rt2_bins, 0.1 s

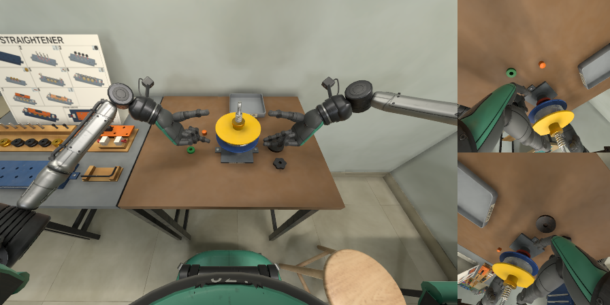R 486 -123 927, 0 100 -7, -1 -7 -100, 96, tips 15 -12 123, 24 106 124, 6 107 126, -10 40 66, -21 39 60. L 488 70 928, 1 -100 -7, 1 -7 100, 72, tips 15 12 123, 15 -105 124, 7 -44 74, -10 -40 66, -21 -39 59. Base. Head 0 45. Camera 142 0 1269, 60 0 -80, 0 -100 0

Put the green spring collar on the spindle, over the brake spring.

0 128 123 132 128 128 128 15 128 134 129 128 125 129 128 125 128 128 128 128 128 128 128 128 133 132 128 128 128 99 128 122 129 128 134 129 128 128 128 128 128 128 128 128 128 128 128 128 128 128
